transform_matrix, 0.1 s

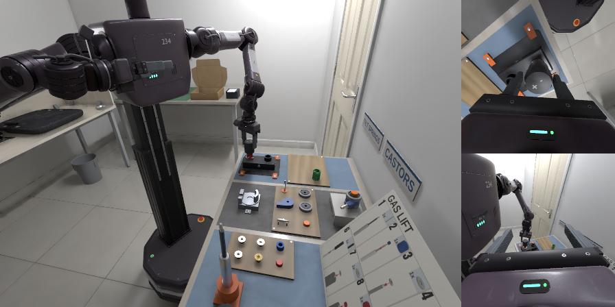R 310 -119 569, -2 100 -7, 97 4 23, 110. L 228 357 123, 0 0 -100, -100 9 0, 62. Base. Camera 894 -436 658, -62 61 -49, 72 69 -6
right matrix: -0.233 0.972 -0.021 0.310 0.064 0.036 0.997 -0.119 0.971 0.231 -0.070 0.569; gripper: 0.110
left matrix: -0.092 -0.996 0.000 0.228 -0.996 0.092 0.000 0.357 0.000 0.000 -1.000 0.123; gripper: 0.062
base: 0.000 0.000 0.000

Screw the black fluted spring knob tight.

right matrix: -0.233 0.972 -0.021 0.310 0.063 0.036 0.997 -0.119 0.970 0.231 -0.070 0.569
left matrix: 0.100 -0.995 -0.001 0.228 -0.995 -0.100 0.000 0.357 0.000 0.001 -1.000 0.122
